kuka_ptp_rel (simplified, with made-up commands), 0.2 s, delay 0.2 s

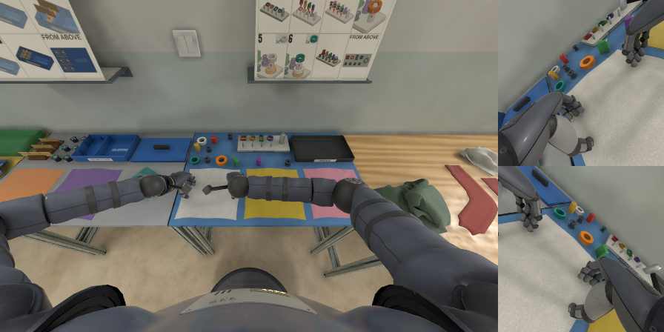R joints 54 12 -91 91 18 -71 81, 491 72 19, -1 5 -100, 98 18 0, 50, tips 15 14 124, 21 79 125, 4 80 125, -12 80 122, -27 82 109. L joints 56 62 -93 107 27 -38 67, 494 262 18, -1 -6 -100, -99 17 0, 50, tips 15 -14 124, 21 -79 125, 4 -79 125, -12 -80 122, -27 -81 109. Torso joints 755. Base. Head 0 52. Camera 125 0 660, 62 0 -79, 0 -100 0

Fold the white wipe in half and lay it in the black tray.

R: PTP_REL {A1 -0.20, A2 -0.11, A3 -0.06, A4 -0.35, A5 -0.20, A6 0.26, A7 0.01}
L: PTP_REL {A1 -0.16, A2 -0.12, A3 0.02, A4 -0.21, A5 -0.16, A6 0.12, A7 0.08}
L: GRIP(49.6)
